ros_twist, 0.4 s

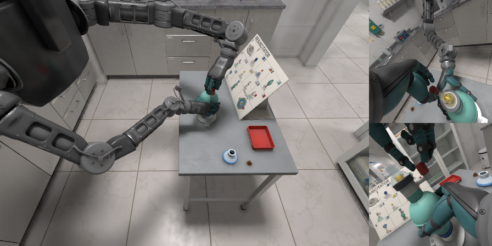R 580 210 117, 31 86 -40, 94 -33 0, 86, tips 15 -5 125, 21 98 127, 4 94 126, -13 93 122. L 589 164 240, 0 -2 -100, 41 91 -2, 28, tips 15 -25 125, 24 -68 125, 6 -68 125, -10 -40 65. Base. Camera 587 -448 748, -12 61 -78, 98 20 0

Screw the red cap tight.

right_twist: {linear: {x: 0.000, y: 0.000, z: 0.000}, angular: {x: 0.00, y: 0.00, z: 0.00}}
right_gripper: {position: 0.071}
right_thumb: {thumb_x: 0.000, thumb_y: 0.000, thumb_z: 0.000}
right_index: {index_x: 0.000, index_y: 0.000, index_z: 0.000}
right_middle: {middle_x: 0.000, middle_y: 0.000, middle_z: 0.000}
right_ring: {ring_x: 0.000, ring_y: 0.000, ring_z: 0.000}
left_twist: {linear: {x: 0.003, y: 0.001, z: 0.003}, angular: {x: 0.00, y: 0.03, z: 1.81}}
left_gripper: {position: 0.028}
left_thumb: {thumb_x: 0.000, thumb_y: 0.000, thumb_z: 0.000}
left_index: {index_x: 0.000, index_y: 0.000, index_z: 0.000}
left_middle: {middle_x: 0.000, middle_y: 0.000, middle_z: 0.000}
left_ring: {ring_x: 0.000, ring_y: 0.000, ring_z: 0.000}
cmd_vel: {linear: {x: 0.000, y: 0.000}, angular: {z: 0.000}}
